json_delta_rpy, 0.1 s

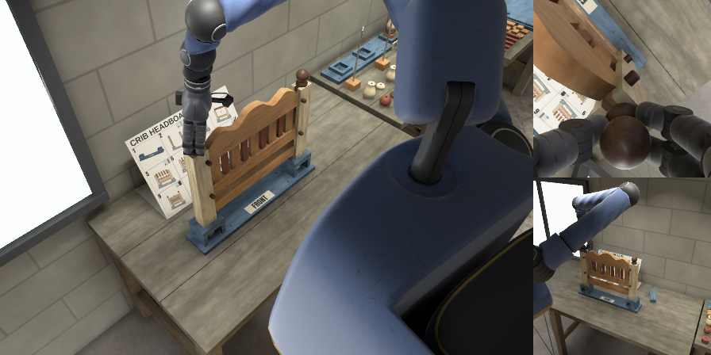R 636 67 1118, 6 12 -99, -82 57 1, 21, tips 0 -22 176, 15 21 178, -15 22 177. Base. Camera -142 398 1889, 55 -39 -74, -58 -82 1

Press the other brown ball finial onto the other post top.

{"arm": {"grip": 0.04, "thumb": {"thumb_x": 0.0, "thumb_y": -6.0, "thumb_z": 3.5}, "index": {"index_x": 0.0, "index_y": 4.9, "index_z": 2.2}, "middle": {"middle_x": 0.0, "middle_y": 4.3, "middle_z": 2.3}}}
